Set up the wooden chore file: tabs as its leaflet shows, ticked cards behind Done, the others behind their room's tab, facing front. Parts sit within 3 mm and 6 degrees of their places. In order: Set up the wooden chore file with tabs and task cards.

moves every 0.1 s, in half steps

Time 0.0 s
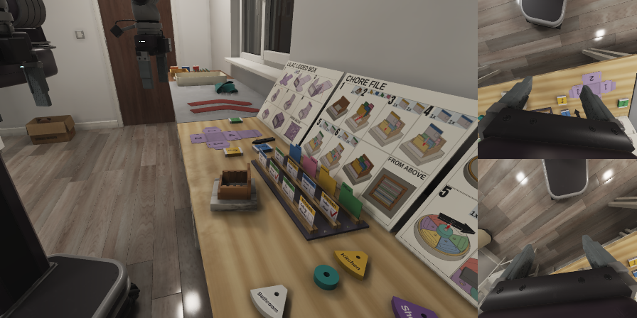C526 R398534368500600500514500599094e364416367 L438536448500600500513500599094e393425453

R497498500 L497498500
B503501497
B510503491
B521507481
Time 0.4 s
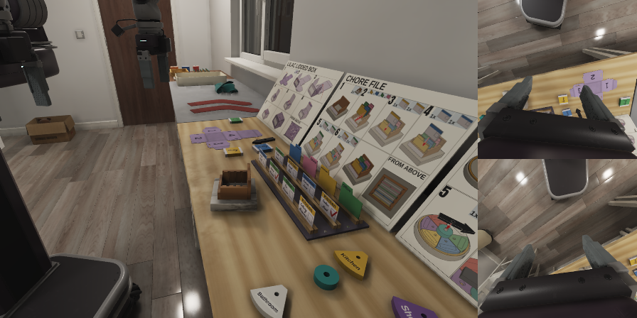C526 R398534367500600500516500599094e365416367 L440536446500600500515500599094e395425453

B532510471
B542512462
R508502501 B550514455
B557516448
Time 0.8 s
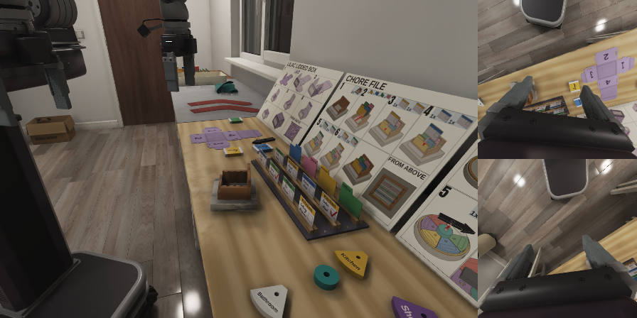C526 R412534361500600500527500596094e377416365 L462536435500600500526500596094e415425447

L502500499 B562518444
B565518441
B567518439
B567518439
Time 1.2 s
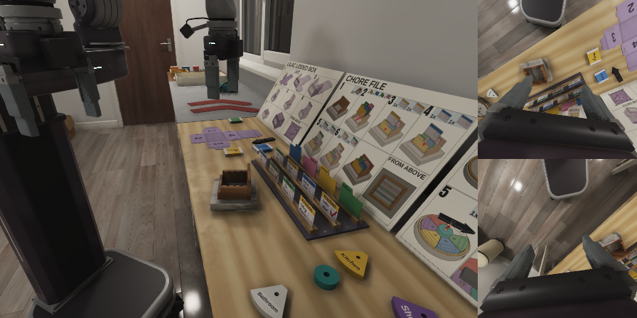C526 R430534350500600500543500590094e396416359 L492537413500600500543500591094e447425434

B564518442
B561517445
B555516450
B547514457
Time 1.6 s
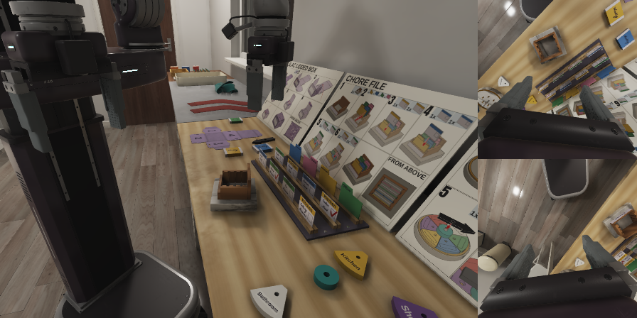C526 R445534336500600500557500582094e412416351 L516537389500600500556500583094e475425416

B538511465
B528508474
B518506484
hold
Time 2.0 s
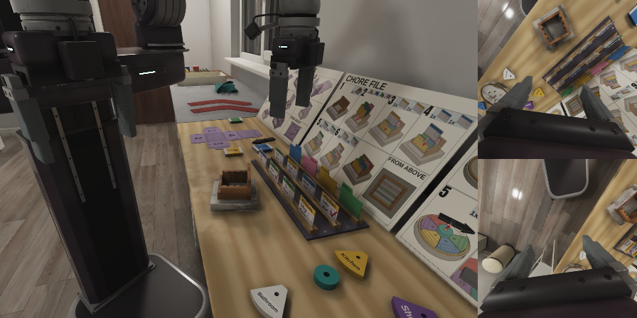C526 R450534330500600500562500579094e419416346 L524537378500600500561500579094e487425406

hold
hold
hold
hold
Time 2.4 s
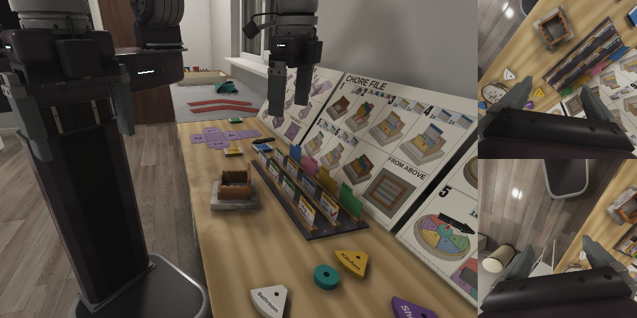C526 R449534330500600500562500579094e420416346 L523536379500600500561500579094e488425406

hold
hold
hold
hold
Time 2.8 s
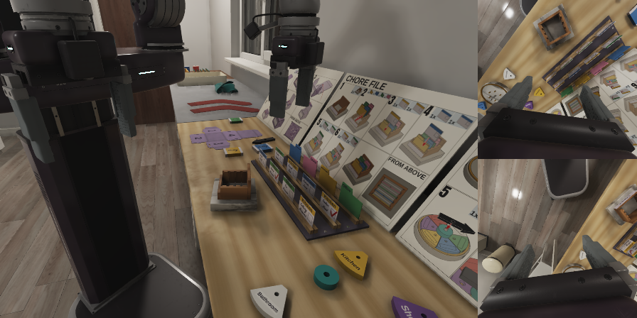C526 R449534330500600500562500579094e420416346 L524536379500600500561500579094e488425406

hold
hold
R500504500 L500504500
R498518501e502520499 L498518501e502520499
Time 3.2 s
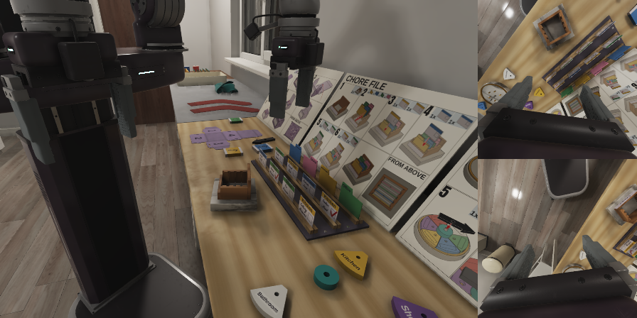C526 R450535330500600500562500579094e420416346 L524537379500600500561500579094e488425406

R497534503e500536500 L497534503e500536500
R497544503e498546501 L497544503e500546500
R498538501e496542501 L498538501e498542501
R499526498e496530501 L498526501e498530501
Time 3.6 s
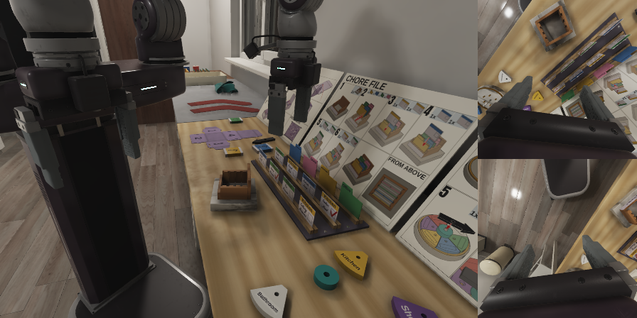C526 R449544330500600500562500579094e420424346 L524546379500600500561500579094e488433406

hold
R498500501
hold
hold
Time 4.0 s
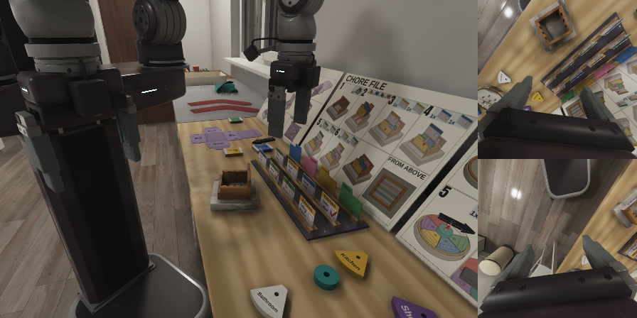C526 R449544330500600500562500579094e420426346 L524546379500600500561500579094e488435406

hold
L509504516500488500486
L520508536500474500500
R498498501 L535516557500468500500
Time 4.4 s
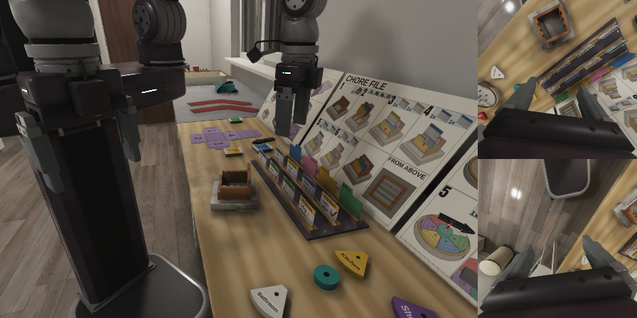C526 R449544330500600500562500579094e420426346 L527548383500600500552500586080e489435407

L545524574500468500500
L550530583500468500500
L553536586502468499500
L552542582502468499500
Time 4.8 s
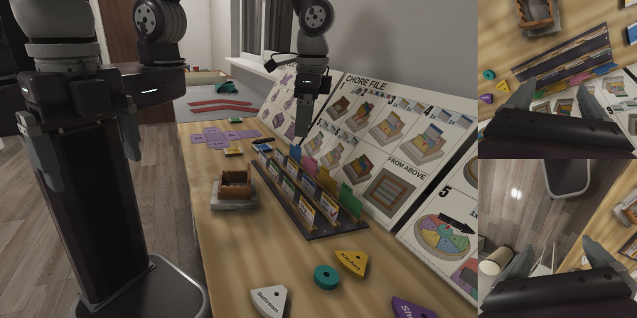C526 R450544330500600500562500579094e420426346 L538555400499600499530501595080e498440415

L548548577502468499500
L540550566502468499500
L530552551503468497500
L520548533502468496500
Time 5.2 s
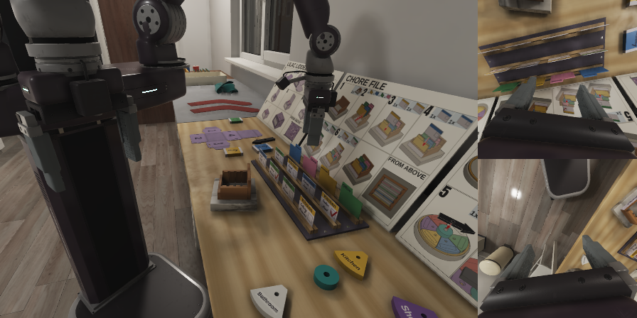C526 R450544330500600500562500579094e420426346 L546566413499600500507500600080e508448421

L513540521500468497500
L505532512502468499500
L502524506502468499500
L498516501502468499500
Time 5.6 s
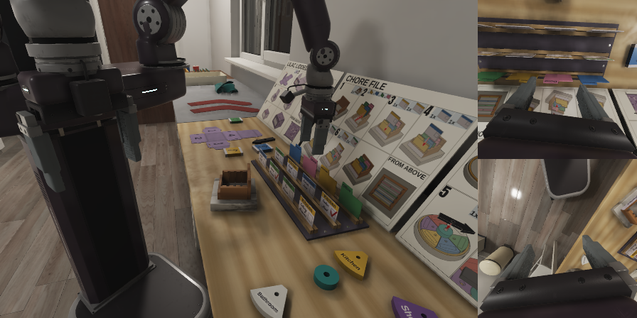C526 R450544330500600500562500579094e420426346 L547573415500600500484500599080e512454422

L498510501499470498500
L497502500499482498500
L497500500
hold
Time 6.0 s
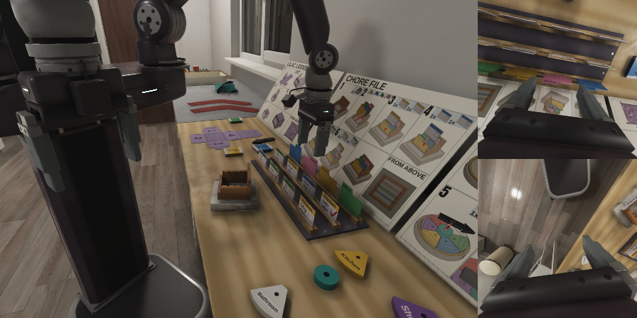C526 R450544330500600500562500579094e420426346 L547574415500600500473500596080e512455422

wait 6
L497496500
hold
hold
hold
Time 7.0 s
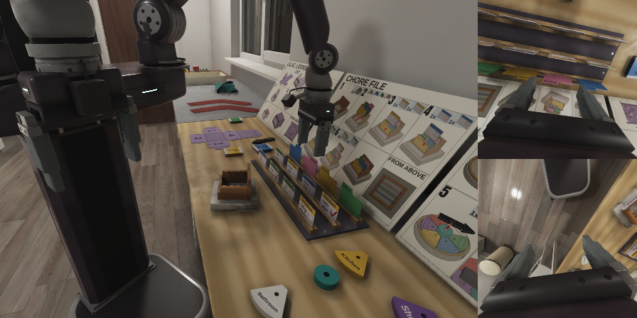C526 R450544330500600500562500579094e420426346 L547574415500600500473500596080e512455422

L497522503500498500500
L498544504
L501548504
L500538503
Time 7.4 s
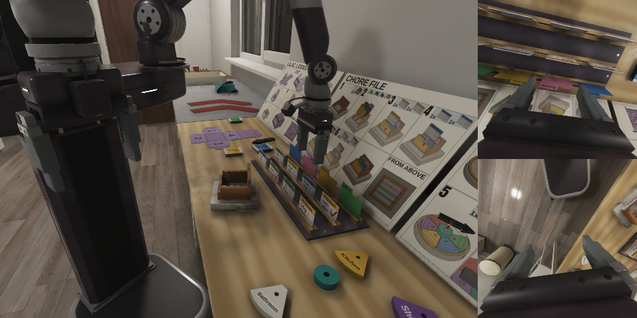C526 R450544330500600500562500579094e420426346 L547581416500600500472500596080e515461422

L498524501
L497514500
hold
hold
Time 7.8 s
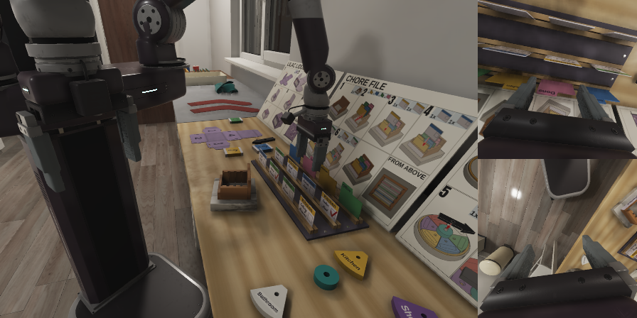C526 R450544330500600500562500579094e420426346 L547585416500600500472500596080e517464422

hold
L497498500502500499486
hold
L497498500500500500500
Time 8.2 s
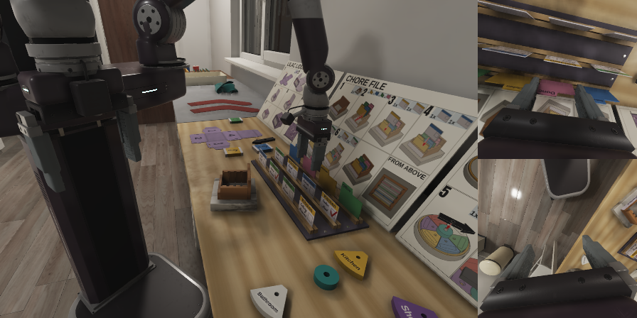C526 R450544330500600500562500579094e420426346 L547585416500600500472500596070e516464422

hold
L498494501
L498484501500500500494
L497470500
